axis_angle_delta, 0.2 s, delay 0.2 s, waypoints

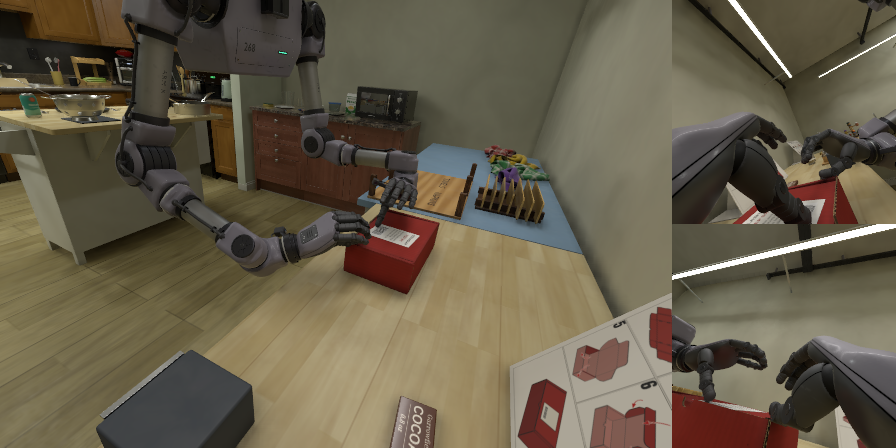R 421 -109 929, 65 70 -28, 40 -1 91, 25, tips 15 27 124, 22 67 125, 5 67 125, -13 68 122, -32 68 109. L 439 -9 951, -1 -85 -53, -28 51 -81, 89, tips 15 3 125, 25 -100 125, 5 -101 126, -16 -101 122, -39 -99 105. Base. Camera 640 -673 1241, -40 81 -44, 88 47 7

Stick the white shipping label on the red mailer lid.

right position: -0.2 0.2 -1.0; rotation: -0.66 0.45 -0.60 0.3; gripper: 5.4; thumb: -0.8 -2.9 -0.1; index: 0.0 0.0 0.0; middle: 0.0 0.0 0.0; ring: 0.0 0.1 0.0; little: 0.0 -0.1 0.0
left position: -0.7 -4.5 -0.9; rotation: -0.41 0.80 -0.44 1.0; gripper: 9.6; thumb: 0.3 2.4 -0.8; index: 0.0 0.0 0.0; middle: 0.0 0.0 -0.1; ring: 0.0 -0.1 0.0; little: 0.0 -0.1 0.0
base: 0.0 0.0 0.0
